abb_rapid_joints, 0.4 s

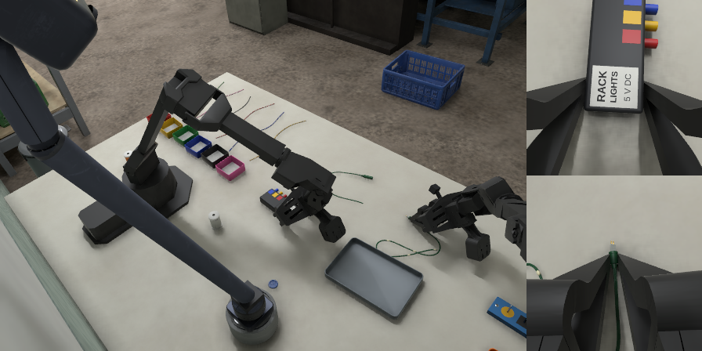R joints 32 32 95 53 47 98, 424 -99 12, -7 64 -76, 97 -12 -20, 7. L joints 67 36 85 -13 91 -22, 250 141 12, 0 56 -83, 100 -3 -2, 44. Camera -201 -368 789, 44 58 -69, 72 -68 -11
T_ROB_R: MoveAbsJ [32.4,32.3,95.1,53.1,46.6,97.8], vmax, fine, tool0;
T_ROB_R: g_MoveTo 6.6;
T_ROB_L: MoveAbsJ [66.8,36.0,84.9,-12.6,90.7,-22.1], vmax, fine, tool0;
T_ROB_L: g_MoveTo 43.5;

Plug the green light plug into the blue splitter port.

T_ROB_R: MoveAbsJ [32.4,32.3,95.1,53.4,46.5,97.8], vmax, fine, tool0;
T_ROB_R: g_MoveTo 0.0;
T_ROB_L: MoveAbsJ [66.8,35.9,85.0,-12.6,91.1,-22.2], vmax, fine, tool0;
T_ROB_L: g_MoveTo 33.0;
